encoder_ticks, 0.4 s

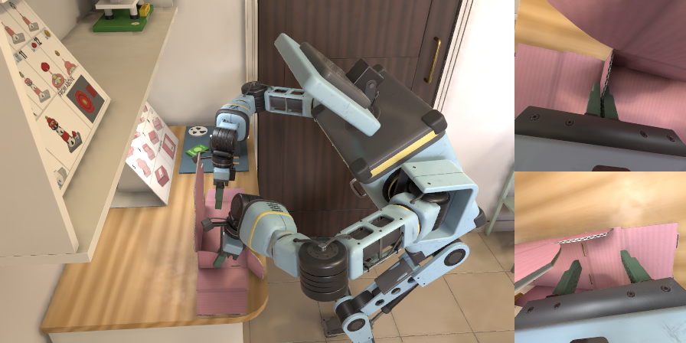R joints 117 46 -87 111 81 -72 74, 525 -152 41, 18 25 -95, -12 -95 -27, 70. L joints 127 30 -103 108 -116 71 -105, 563 98 28, 42 -5 -91, -16 -99 -2, 3. Torso joints 299. Base. Camera 631 908 915, -18 -79 -58, -98 22 0
3374,2570,1061,3315,2968,1224,2892,70,3494,2392,871,3277,730,2857,850,3,299,0,0,2048

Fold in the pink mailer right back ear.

3378,2670,1066,3258,3036,1242,2727,70,3488,2379,861,3263,728,2865,849,3,298,0,0,2048
